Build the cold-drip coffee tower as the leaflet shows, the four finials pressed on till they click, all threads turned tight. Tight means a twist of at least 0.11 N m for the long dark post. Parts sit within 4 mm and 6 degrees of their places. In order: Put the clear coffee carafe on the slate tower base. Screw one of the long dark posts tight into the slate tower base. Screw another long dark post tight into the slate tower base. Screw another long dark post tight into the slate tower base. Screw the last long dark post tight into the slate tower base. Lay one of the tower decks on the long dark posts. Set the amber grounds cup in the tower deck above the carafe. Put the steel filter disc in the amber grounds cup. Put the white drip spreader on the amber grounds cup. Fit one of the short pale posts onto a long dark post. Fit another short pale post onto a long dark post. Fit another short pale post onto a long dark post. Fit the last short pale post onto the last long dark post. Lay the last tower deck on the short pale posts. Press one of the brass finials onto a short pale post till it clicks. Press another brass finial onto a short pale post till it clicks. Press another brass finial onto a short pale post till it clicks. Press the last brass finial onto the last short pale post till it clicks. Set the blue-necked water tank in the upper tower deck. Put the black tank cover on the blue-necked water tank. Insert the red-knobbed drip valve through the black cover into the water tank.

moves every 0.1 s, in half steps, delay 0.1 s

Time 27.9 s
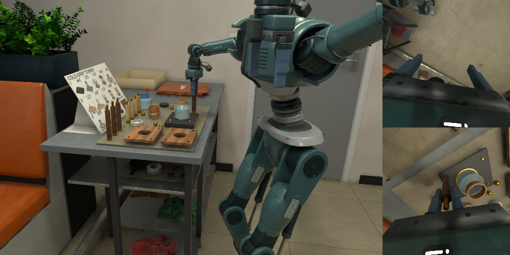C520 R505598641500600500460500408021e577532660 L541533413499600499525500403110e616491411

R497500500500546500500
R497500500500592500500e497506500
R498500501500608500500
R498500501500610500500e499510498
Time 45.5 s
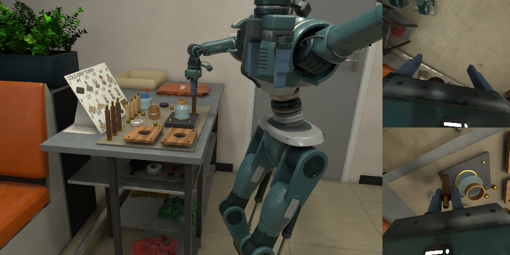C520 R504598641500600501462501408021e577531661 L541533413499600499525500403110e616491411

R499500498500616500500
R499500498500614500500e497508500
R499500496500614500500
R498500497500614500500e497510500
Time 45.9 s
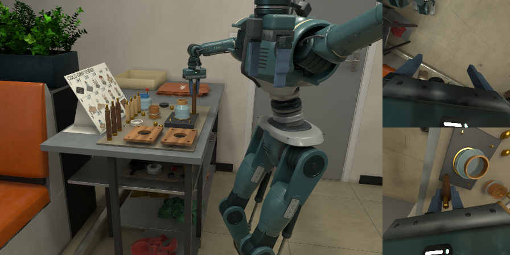C520 R505598641500600501405501470021e577533660 L541533413499600499525500403110e616491411

R496500495500614500500e497514500
R496500495500616500500
R495500497500616500500e497512500
R495500497500614500500
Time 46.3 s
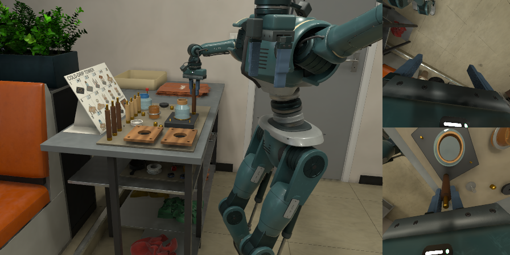C520 R505598641501600501416500555021e577535660 L541533413499600499525500403110e616492411

R493500495500614500500e500512500
R492500496500616500500e499518498
R492500496500616500500e499516498
R492500499501616502500e499512498
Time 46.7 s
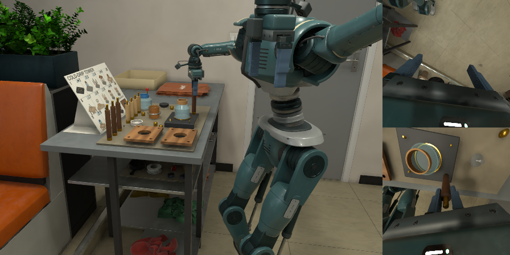C520 R505598641502600500489500599021e578538660 L542533413499600499525500403110e616491411

R492500499501616502500
R492500499501614502500e499514498
R493500501501608502500
R494500499498568501500
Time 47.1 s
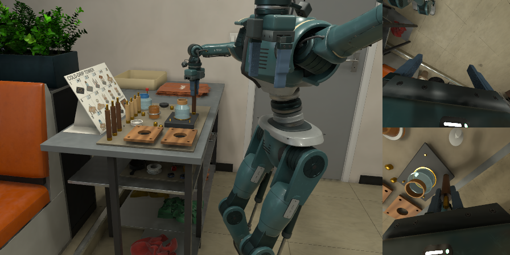C520 R505598641501600500569499572021e578541659 L541533413499600499525500403110e616492411

R495500497500524500500
R496500495
hold
R499500498500500500500
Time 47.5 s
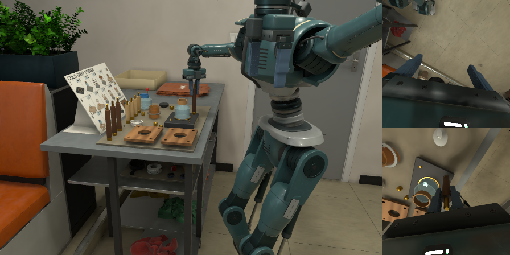C520 R505598641501600500587499549021e578541659 L541533413499600499525500403110e615492411

hold
hold
R499500498
R500500500
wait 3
R500500500500500500513
hold
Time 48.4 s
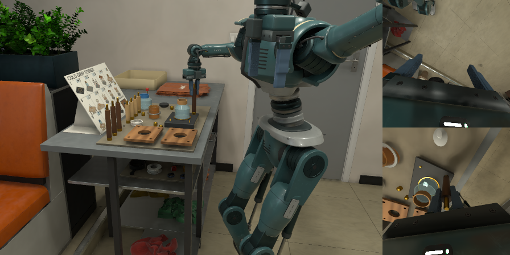C520 R505598641501600500587499549021e578541659 L541533413499600499525500403110e616492411

hold
hold
hold
hold
R499470498
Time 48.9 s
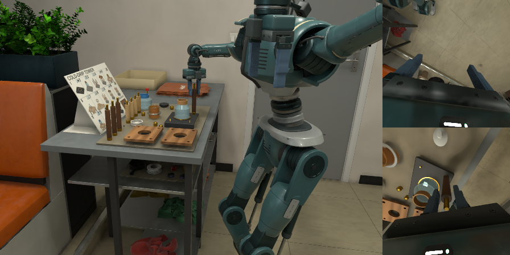C520 R505598641501600500587499548034e578541659 L541533413499600499525500403110e616492411

R496438495
R487414490500494500500
R472406484500484500508
R444432471500468500500
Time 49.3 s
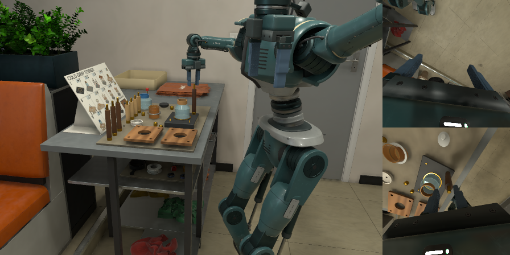C520 R503584640500600500586500552034e576540660 L541533413499600499525500403110e616492411

R417464456500454500500
R402490448500446500500
R395506443500442500500
R395512443500442503500
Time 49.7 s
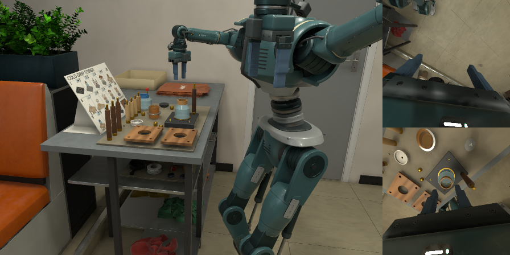C520 R484577630501600500562499578042e555532663 L541533413499600499525500403110e616492411

R395512443500440503500
R394512444500440503500
R394512444501440502500
R394512444501440502500e395476443
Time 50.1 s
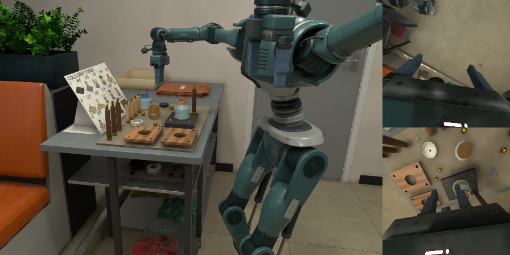C520 R461580616500600500521500598042e529525657 L541533413499600499525500403110e616492411

R394512444500440503500e403480436
R395510445500442503500e410488429
R395512445501442502500e414494418
R395514445501442502500
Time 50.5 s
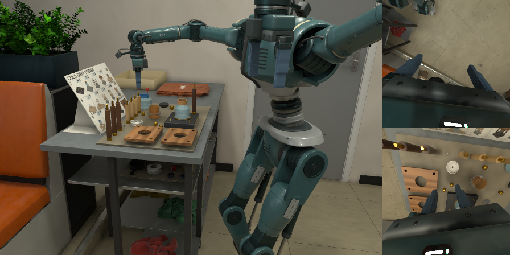C520 R438582603501600500476500597042e507521642 L541533413499600499525500403110e616492411

R402518450500446503500
R427524463500460503500
R455526479501476502500
R479516493501488502500
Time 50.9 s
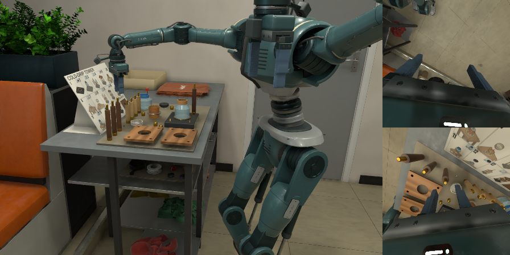C520 R420587593501600500444501583042e491523622 L541533413499600499525500403110e615492411

R493506501
R498500504500500503500
hold
hold
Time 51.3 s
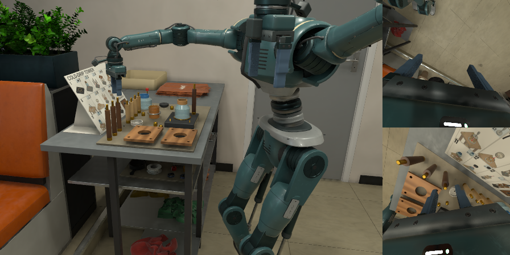C520 R419588593500600500441500581042e489525619 L541533413499600499525500403110e615492411

R500500500
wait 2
R503532498
R503562495500498497500
R502570496
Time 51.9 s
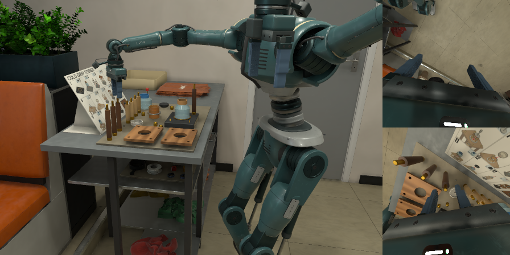C520 R419593592500600500441500581042e489526619 L541533413499600499525500403110e615492411

R500562500
R500548500
R500532500
R500516500
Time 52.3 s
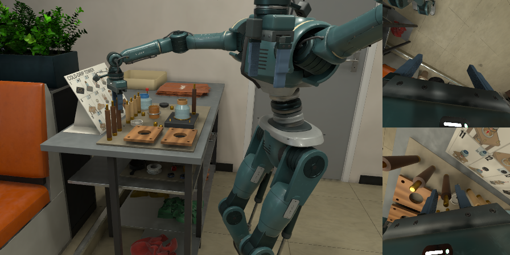C520 R419606592501600500440501580042e488532617 L541533413499600499525500403110e615492411

hold
hold
R500500500500500500460
R500500500500500500460
R500500500500500500460
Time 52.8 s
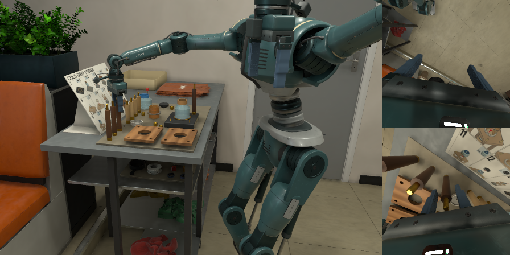C520 R419607592501600500440501580038e488533616 L541533413499600499525500403110e615492411

R500500500500500500467
hold
hold
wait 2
R500480500
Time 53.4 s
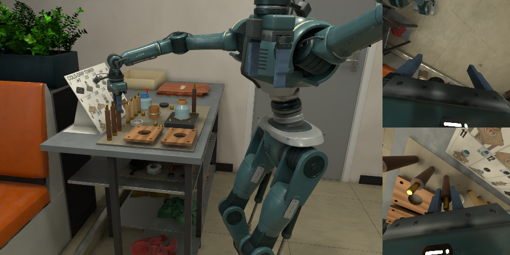C520 R419607592501600500440501580021e488533616 L541533413499600499525500403110e615492411

R503462500500498500500
R513462510500488500500
R529472523500474500500
R551480541500452500500
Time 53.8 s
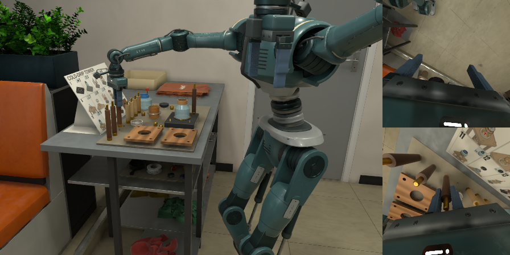C520 R420601593501600500437501578021e489530619 L541533413499600499525500403110e615492411

R575484558500432500500
R586488567499420498500
R590490571500416497500e580490587
R589490570500414497500e585492578
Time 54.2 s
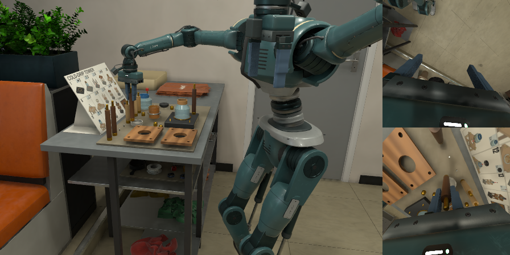C520 R435597605500600500408500540021e502527638 L541533413499600499525500403110e615492411

R590492569499414498500e592498570
R593492572500414500500
R590490571502414499500
R590490571500414497500
